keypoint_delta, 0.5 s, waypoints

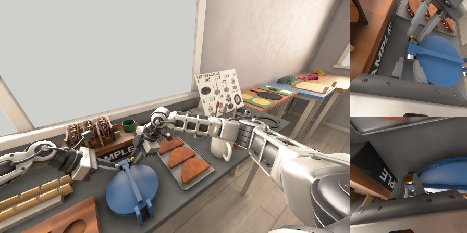R -158 399 361, -52 85 -7, 54 26 -80, 24. L -232 406 317, 62 70 34, 56 -9 -83, 25. Base. Head -32 30. Camera 444, 0 50 87, 100 0 0

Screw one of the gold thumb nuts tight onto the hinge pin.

R476498539552523422544490436 L520503473464513553461476557 B500500500 E500500
